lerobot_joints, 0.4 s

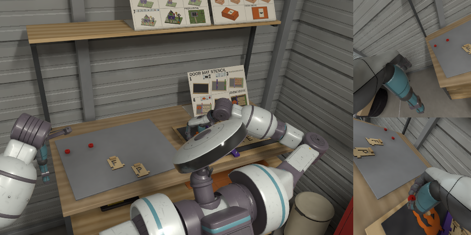R joints 108 72 -57 127 79 -71 24, 646 -261 90, 2 -1 -100, 87 50 1, 14, tips 21 41 152, 30 77 154, 6 74 153. L joints 29 85 60 130 90 -110 46, 455 476 303, 0 1 -100, -97 -26 0, 119, tips 21 14 152, 30 -130 154, 6 -130 154. Torso joints 281. Base. Camera -449 439 1021, 75 -40 -53, -44 -90 6
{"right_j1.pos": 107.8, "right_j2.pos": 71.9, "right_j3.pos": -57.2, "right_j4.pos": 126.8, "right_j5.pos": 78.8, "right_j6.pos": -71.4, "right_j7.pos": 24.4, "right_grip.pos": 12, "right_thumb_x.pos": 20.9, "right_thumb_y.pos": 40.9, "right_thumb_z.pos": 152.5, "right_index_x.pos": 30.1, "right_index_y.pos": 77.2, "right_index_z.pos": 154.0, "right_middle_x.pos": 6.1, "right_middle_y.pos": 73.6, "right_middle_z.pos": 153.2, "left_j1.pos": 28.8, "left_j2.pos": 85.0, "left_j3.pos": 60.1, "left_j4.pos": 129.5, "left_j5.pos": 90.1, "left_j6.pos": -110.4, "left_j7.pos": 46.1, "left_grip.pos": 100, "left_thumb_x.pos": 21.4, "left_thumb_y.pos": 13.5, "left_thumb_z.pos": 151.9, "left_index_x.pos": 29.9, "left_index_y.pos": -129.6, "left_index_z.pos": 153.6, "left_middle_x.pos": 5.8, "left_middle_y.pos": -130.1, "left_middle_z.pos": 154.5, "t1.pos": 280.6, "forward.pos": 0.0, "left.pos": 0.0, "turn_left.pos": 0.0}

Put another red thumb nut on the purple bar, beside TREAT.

{"right_j1.pos": 102.9, "right_j2.pos": 86.9, "right_j3.pos": -54.3, "right_j4.pos": 126.9, "right_j5.pos": 93.6, "right_j6.pos": -63.7, "right_j7.pos": 4.5, "right_grip.pos": 0, "right_thumb_x.pos": 24.8, "right_thumb_y.pos": 63.9, "right_thumb_z.pos": 144.4, "right_index_x.pos": 29.2, "right_index_y.pos": 61.2, "right_index_z.pos": 148.1, "right_middle_x.pos": 6.6, "right_middle_y.pos": 67.6, "right_middle_z.pos": 150.9, "left_j1.pos": 28.8, "left_j2.pos": 85.1, "left_j3.pos": 60.1, "left_j4.pos": 129.6, "left_j5.pos": 90.1, "left_j6.pos": -110.4, "left_j7.pos": 46.1, "left_grip.pos": 100, "left_thumb_x.pos": 21.4, "left_thumb_y.pos": 13.5, "left_thumb_z.pos": 151.9, "left_index_x.pos": 29.9, "left_index_y.pos": -129.6, "left_index_z.pos": 153.6, "left_middle_x.pos": 5.8, "left_middle_y.pos": -130.1, "left_middle_z.pos": 154.5, "t1.pos": 280.6, "forward.pos": 0.0, "left.pos": 0.0, "turn_left.pos": 0.0}
